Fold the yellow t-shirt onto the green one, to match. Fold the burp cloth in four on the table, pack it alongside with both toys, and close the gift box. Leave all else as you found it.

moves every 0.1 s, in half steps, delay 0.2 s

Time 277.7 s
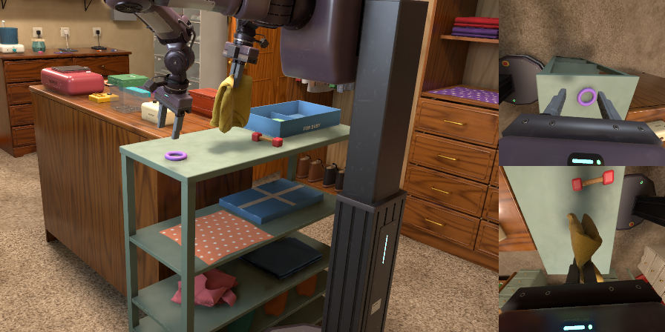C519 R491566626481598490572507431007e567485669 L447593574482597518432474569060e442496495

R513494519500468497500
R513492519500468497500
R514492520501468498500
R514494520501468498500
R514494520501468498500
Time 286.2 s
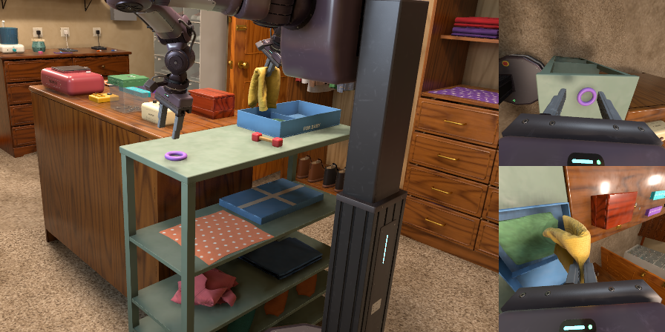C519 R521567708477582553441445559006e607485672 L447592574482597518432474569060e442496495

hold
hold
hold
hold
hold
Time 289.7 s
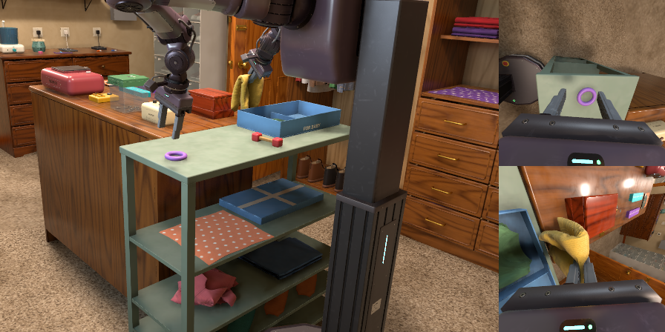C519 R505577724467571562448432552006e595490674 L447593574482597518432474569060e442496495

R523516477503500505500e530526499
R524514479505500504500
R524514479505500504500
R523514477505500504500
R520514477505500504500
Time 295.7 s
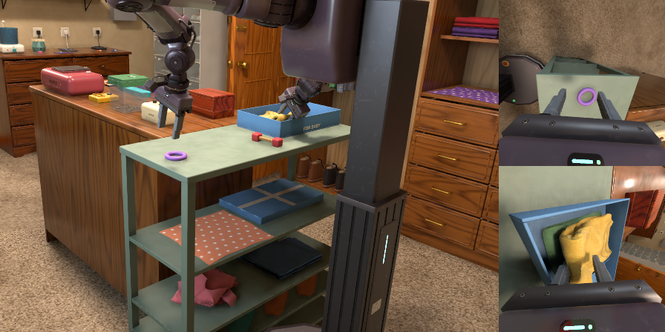C519 R538605690466570563449430550040e623506668 L447593574482597518432474569060e442496495

R513484479
R514482478
R511478478e529504485
R513478479e526504485
R513478479498500499504e520496489
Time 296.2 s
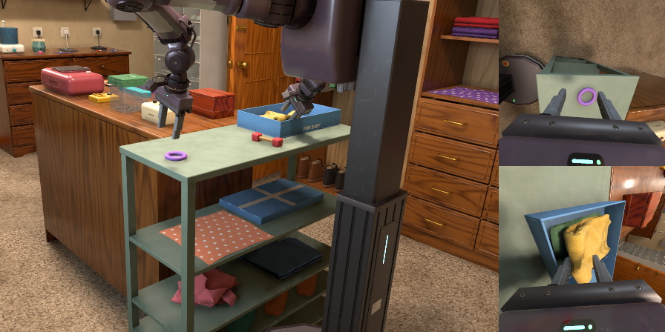C519 R541601685466570563449430551040e627505666 L447592574482597518432474569060e442496495

R510468482494500495500e515490489
R509462487489500491507
R505460494488500489500
R503460500486500485500
R500458503485500484507
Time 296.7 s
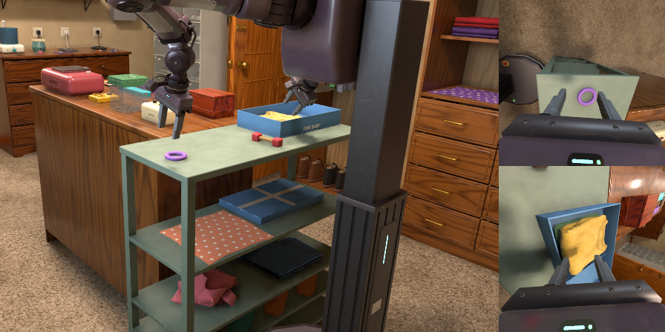C519 R543593681469575559446436554047e634504662 L447592574482597518432474569060e442496495

R495450509483502480500
R490440515479502476505
R482438521477502475500
R477444523477502475500e428452525
R483460517483502483500e442454515
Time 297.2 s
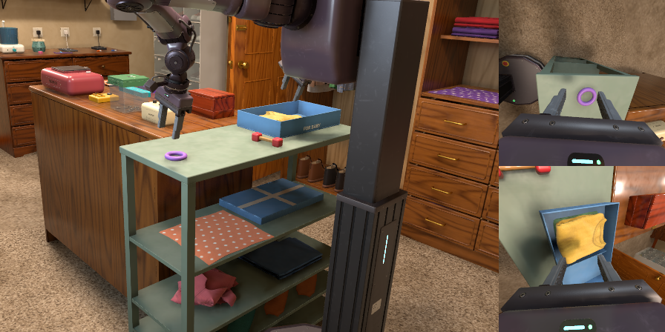C519 R541579684484588545436456563059e624499668 L447593574482597518432474569060e442496495

Re473478506
R501496498
hold
hold
B495500500
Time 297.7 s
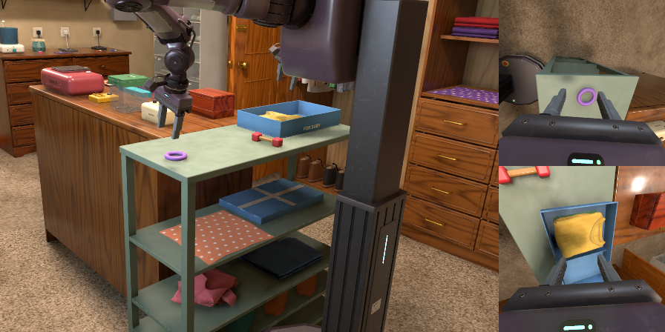C519 R538572687493593536433469568059e613491671 L447592574482597518432474569060e442496495

B483500500
B468500500
B454500500
B446500500
B443500501
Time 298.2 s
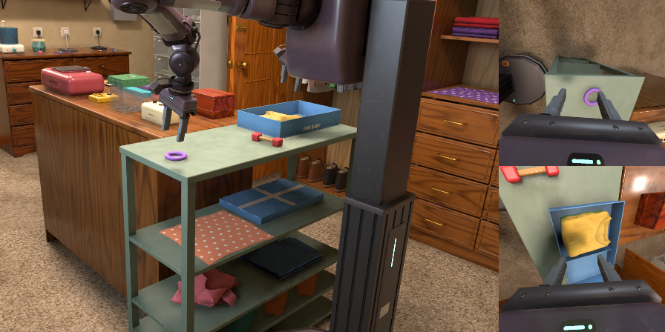C519 R544573681494593536433470568059e619492666 L453593568482597518432475569060e447496490

B445500501
B451500500
B462500500
B476500500
hold
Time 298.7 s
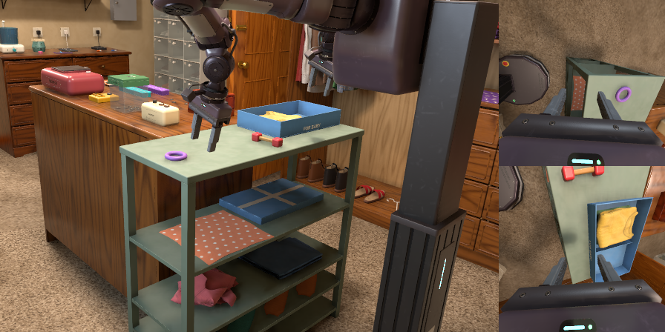C519 R566572658493593536433468567059e639492645 L475592546482597519432474568060e468496469

hold
hold
hold
hold
hold
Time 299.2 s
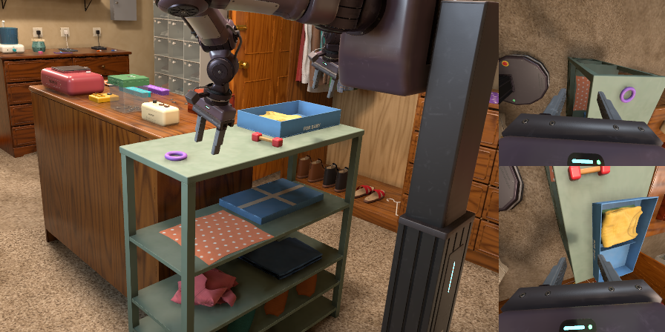C519 R567573657493593536433469568059e643492641 L476593545482597518432475569060e472496465

hold
hold
hold
hold
R495504485499498504500e497496500 L505502504503500503500
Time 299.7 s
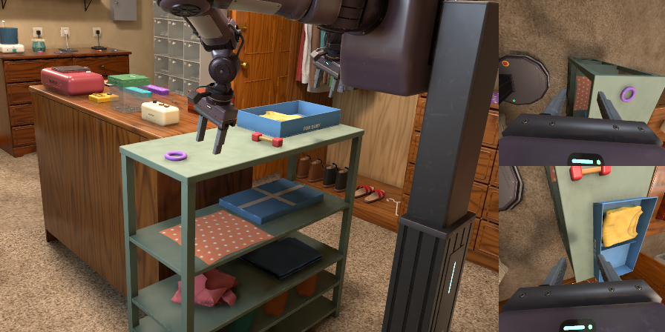C519 R568572656493593536433469567059e644492641 L478592543482597518432474568060e472496464

R489510467498498509500e497492500 L512506508507500504503
R484516454498496511500e494494500 L518512513509502505500
R478520446498494514500e496506502 L520514517510502506500
R473522442497494516500 L520514520512502508500
R473524442494494516500 L518516521512502508500
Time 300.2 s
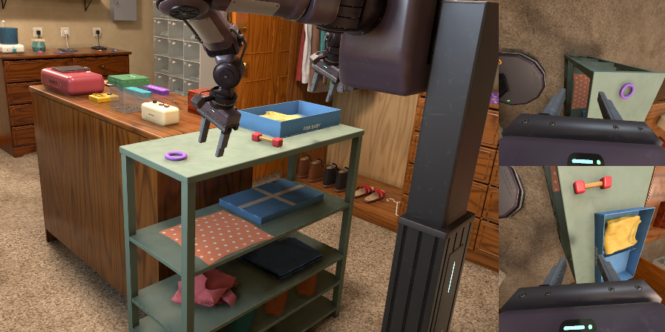C519 R565576649486593535434465566059e643490641 L480595546479595523433469568063e472497465

R473526442494494516500 L518516521513502506500
R475528444497496516503 L518514521513502506500
R474532448500496516500 L520514520512502508503
R474536454502494515504 L520516520513502509500
R476540458505494515500 L520514523515502507500e503530500
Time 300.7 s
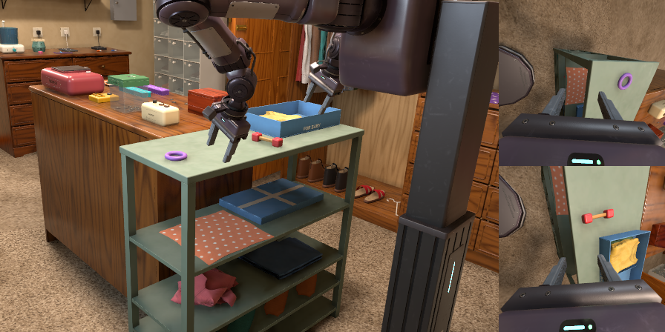C519 R557583634471591530436458564059e642495642 L484599552473590534437457564063e471501467

R475542459507494517500 L521514521513502506505e503534497
R473542458504494517500e478526504 L520514520512502508500e500526506
R475542459504496517504 L518514521512504508500
R473542461504496517500 L520514520513502506500e501524508
R473544461505494515500 L520516520513502506500e503532508
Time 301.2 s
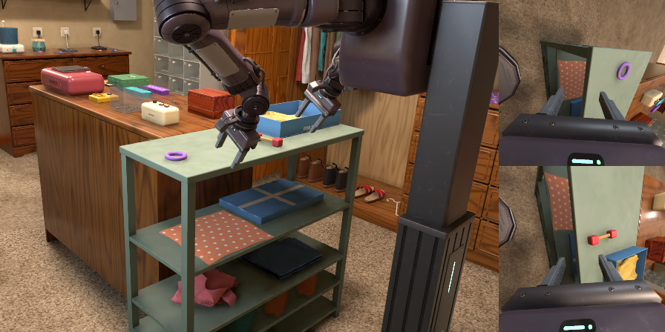C519 R549595622456584532440446559067e636502643 L490604559468583545442445560068e471508469

R473542461507494517500 L520514520513502509500e502534510
R475540462505494515500 L518512521512502508503e502536515
R482530471502496513500 L514510515509502505500e502528515
R489520482502498510503 L511506509507502504500e502518510
R495508490 L507502504e502510504
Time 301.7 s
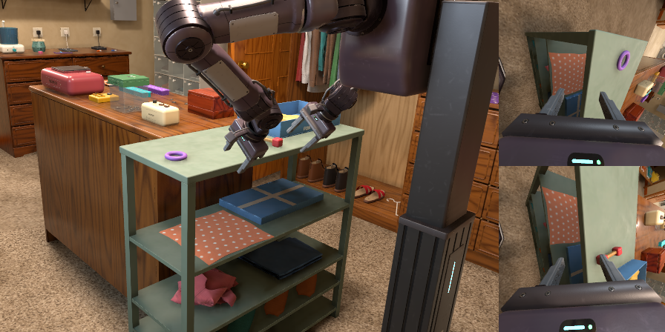C519 R542607612444575534446435554067e624509644 L495608564464576554446435554068e472516472

hold
hold
hold
R501500498
hold
hold
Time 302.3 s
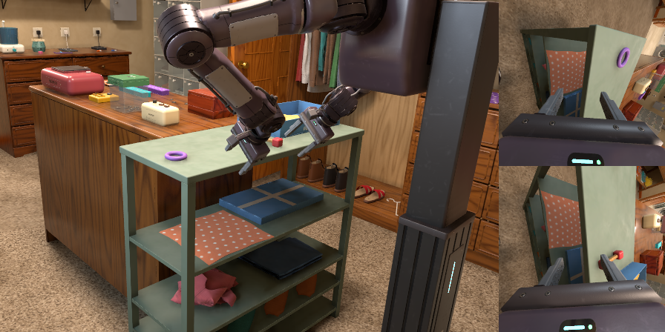C519 R541608610441573534448433553070e618511644 L495609565463574556448434553071e472518473

hold
R504502498 L501500498
R503508500e506512500 L501506498e500510503
R501516498e506522500 L504516498e500520503
R503524500e503528500 L504526498e499530502
R503532500e502534501 L501534498e500536500
R501542498e503544500 L501540498e500544500
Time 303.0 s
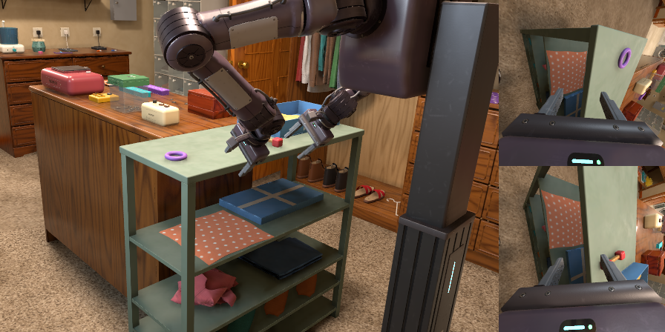C519 R540611610441573534448433553070e619513644 L495611565463574556448433553071e472520473

R501548498e498548499 L501546498e500548503
R504554498e494550498 L501554498e501552508
R503550500e494546498 L501552498e499548507
R501544498e500544500 L504544498e500544503
R501538498e503542500 L504538498e500542500
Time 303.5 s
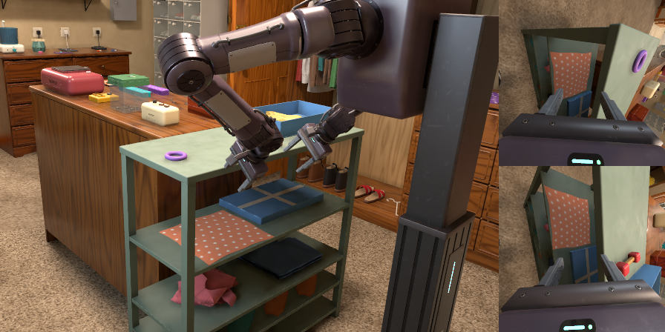C519 R541623610441573534448433553070e618525644 L495623565463574556448433553071e472532474

R503538500e503542500 L503538497e500542500
R503542500e502544501 L501542498e500544500
R501542498e500544500 L501542498e502546501
R501540498e503542500 L501540498e500542500
R501540498e503542500 L501538498e500542503
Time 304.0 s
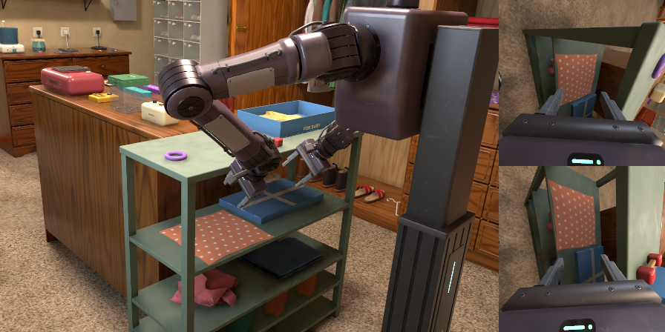C519 R541635610441573534448433553070e617537643 L495635565463574556448433553071e472544474

R503542500e500542500 L503542500e500544503
R503538500e503540500 L503538500e500542503
R501538498e503542500 L503538497e500540503
R501538498e503540500 L503538497e500540500
R501538498e500540500 L501538498e500542500
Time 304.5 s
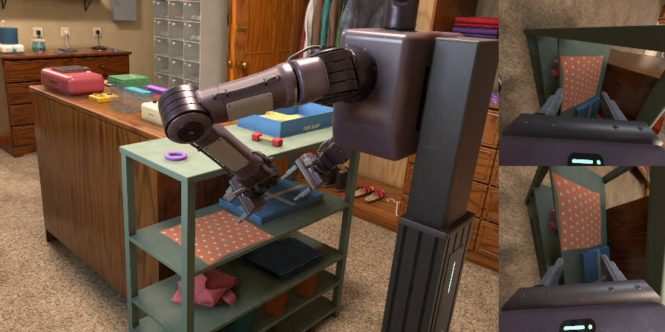C519 R541647610441573534448433553070e617548643 L495647565463574557448433553071e472556474

R503540500e500542500 L501540498e500544503
R503544500e500544500 L501544498e500546503
R501542498e503546500 L501542498e502546501
R501540498e503544500 L501538498e500542500
R503540500e503542500 L501540498e500544503
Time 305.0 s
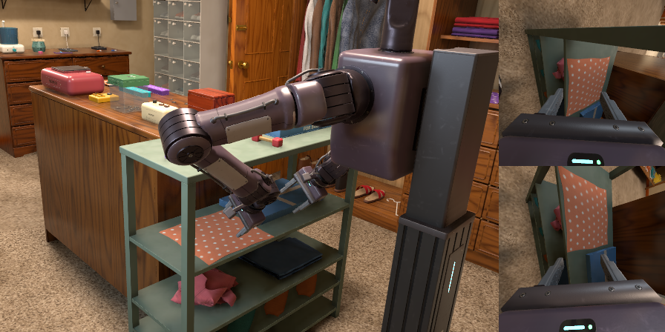C519 R541659610441573534448433553070e617560644 L495659565463574556448433553071e472568474

R503542500e500544500 L501542498e500546503
R501538498e503542500 L503538500e500544500
R501532498e510540501 L503530500e501540496
R501522498e510530501 L501522498e500530497
R503514500e503516500 L500514497e500516500
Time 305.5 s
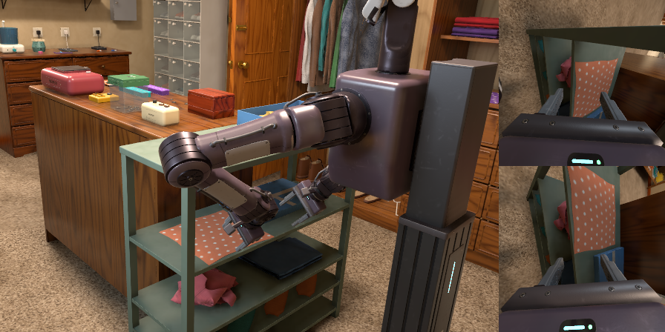C519 R541670610441573534448433553070e618572644 L495670565463574556448433553071e472579474

Re500504500
hold
hold
hold
R497508503 L497508503
R493518508 L491518508
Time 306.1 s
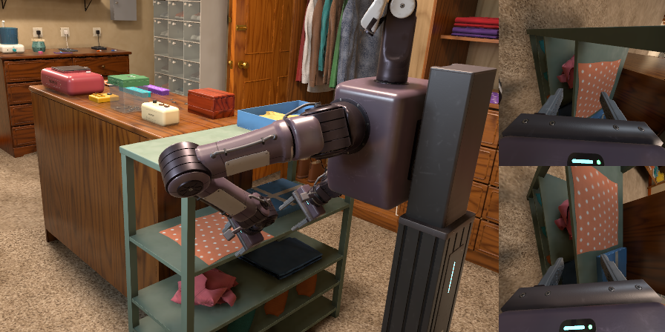C519 R541673610441573534448433553070e619576644 L495673565463574557448433553071e472583473

R489528512 L485528511
R486534517 L481534513
R484536518 L480536514
R486536517 L478534516
R486536517 L478534513
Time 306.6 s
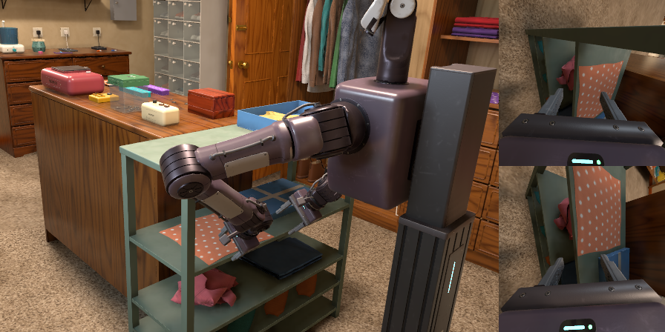C519 R538679613441573535448433553070e616578643 L492679568463574556448434553071e472586476

R484536518 L478536513
R486534519 L478536516
R487536518 L480536514e502514528
R487536515 L482536511e502514528
R488536514 L484536512
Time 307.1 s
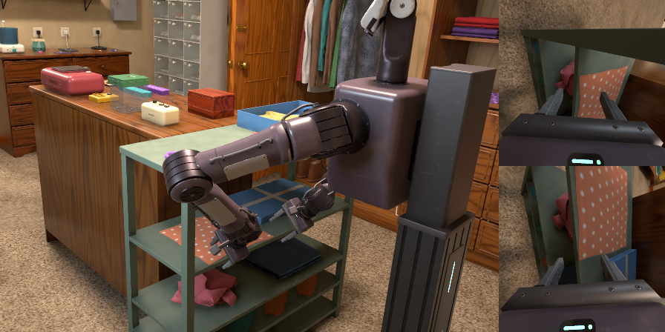C519 R533690619441573534448433553070e611583641 L485690572463574557448433553071e473590481

R489538512 L485538511
R491538511 L488536508
R495528506 L493530505
R499518502 L497520503
hold
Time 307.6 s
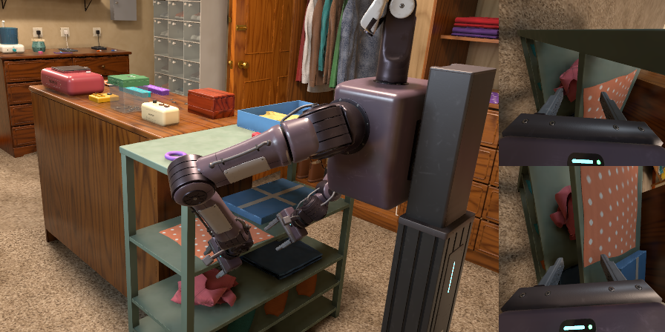C519 R530700623441573534448433553070e606590638 L481700576464574556448434553071e474595487

R503502500 L501500498
hold
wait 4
R500500500 L500500500
R500502500 L501502498
R501502498 L501502498
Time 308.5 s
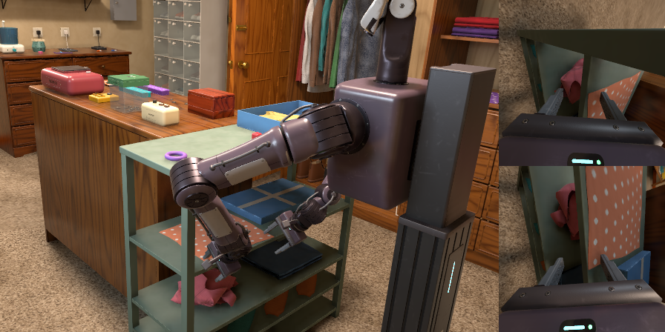C519 R530703623441573534448433553070e605591638 L480703576463574556448434553071e475597489

R503504500 L501502498
hold
R503502500
L501502498500500500500
hold
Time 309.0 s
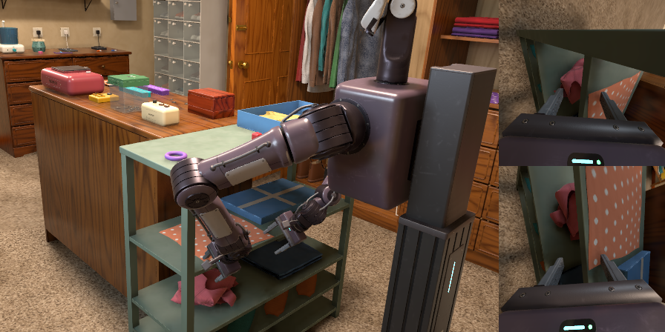C519 R529703623441573535448433553071e605592637 L480703576463574557448433553071e475597489

hold
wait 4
R505502497 L505500497
R508502494 L509500492
R511502491 L512502489
R513502488 L512502486
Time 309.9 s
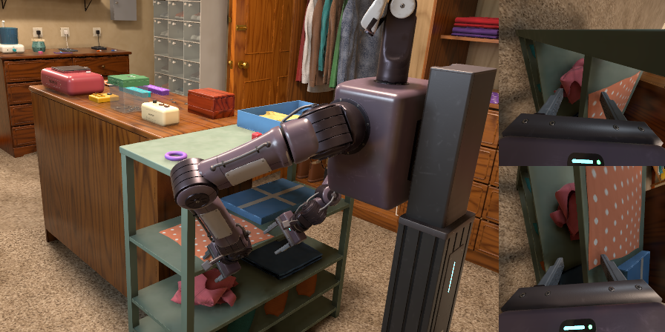C519 R529703623441573535448433553071e605592637 L480703576463573557448433553071e475597489

R515502486 L513500485
R515502486 L516500485
R513502488 L516502485
R513502488 L515502486e504508490
R512502489 L512500489e506510487
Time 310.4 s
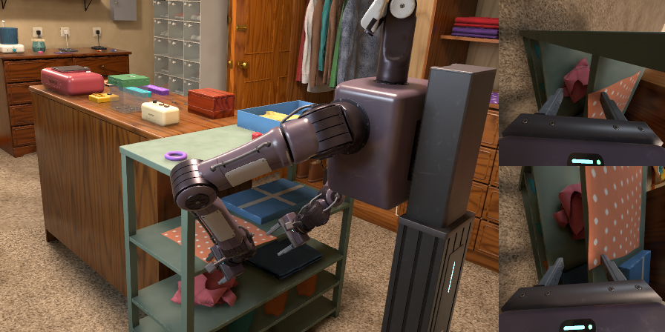C519 R532703620441573535448433553071e605592637 L483703573463573557448433553071e475597487

R509502492 L511500491e506508487
R507502495
hold
hold
hold
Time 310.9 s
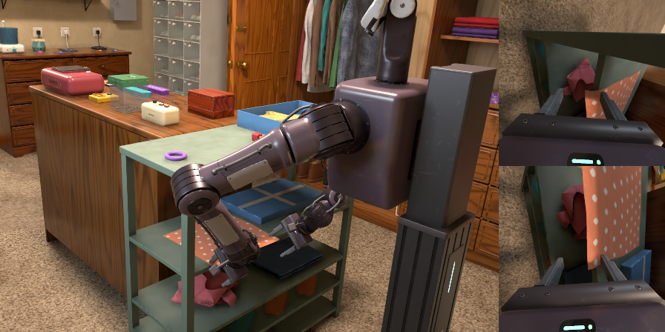C519 R534703618441573535448433553071e605592637 L486703570463573557448433553071e476599484

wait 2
R503494497498498499500 L501494498
R500488500 L497486500498498499500
R488484514 L485482514
R475486526 L475484526
R471490530 L470490532
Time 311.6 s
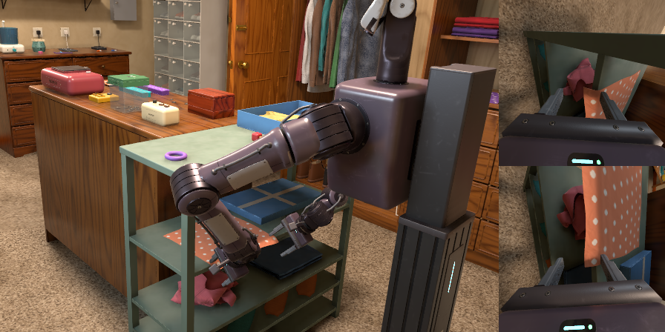C519 R534702618441573534447433553070e606591638 L486702570463574556447433553071e476598484

R474492527500500500496 L474492527500500500495
R484488518 L486488517
R495482506500500500485 L495480506500500500484
R503480497 L501480498
R507482492500500500467 L507482495502500501467
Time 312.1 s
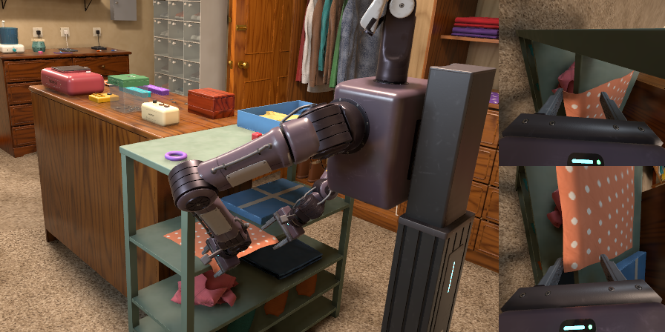C519 R527699625441574534447433553070e606588639 L479699577463574556447434553071e475597485

R509486492 L508488491
R511492491500500500474 L511492488500500500472
R511498488 L512498489
R508500491502500501476 L512502489500500500477
R512508489 L512506489
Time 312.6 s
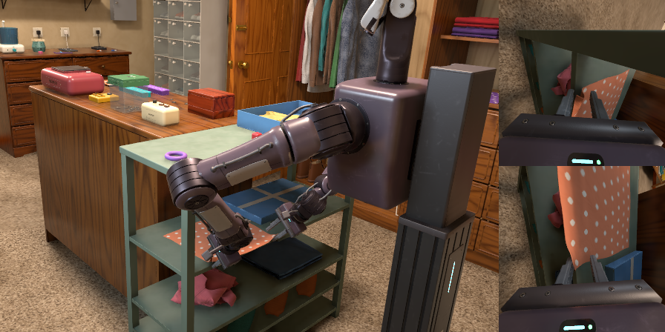C519 R529696623442574533447434553024e608586640 L480695576463574556447433553023e474595482

R512508489 L511506491
L508506491
hold
R501500498
L503504497
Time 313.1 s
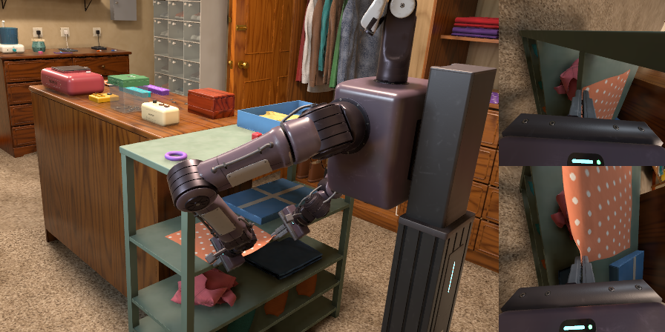C519 R531697621441573534447433553002e608587640 L483696574463574557447433552002e475595482

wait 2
R508488491 L511494491e496492499
R513476485 L517482483e494486492
R519462482498500499500 L520464480497500497500
R521450479497500497500 L523450480497500497500
R520444480494500495500 L521444482495500496500
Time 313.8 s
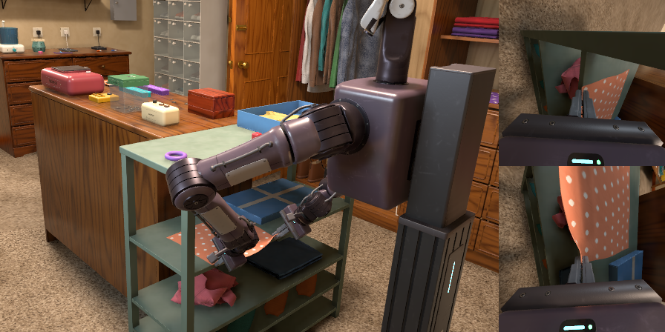C519 R533695620441574534447434553002e609586640 L484695572463574556447434553002e474594481

R519446482494500492500 L519446482494500492500
R517444483494500492500 L517444483492500491500
R517444483492500493500 L517444483492500493500
R516444485492500493500 L516444485492500493500
R513444488492500491500 L513442488492500493500e495472490
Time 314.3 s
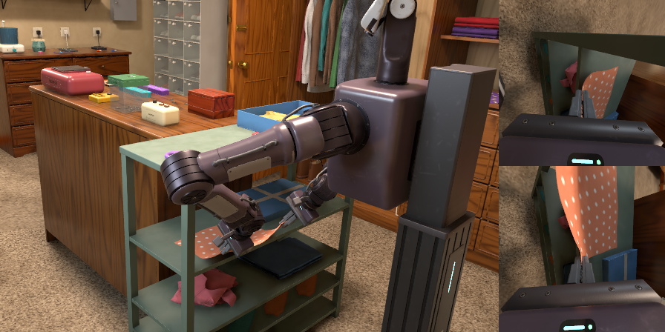C519 R538680614445578530443439556002e619578643 L490680567468579552443439556002e473586471

R509442492492502491500 L511442491491500492500
R508442494492502493500 L507442492492500493500
R507440495494500495500 L505442494492500493500
R505440497495500493500 L504440495492500493500
R505440497494500492500 L504440495492500493500
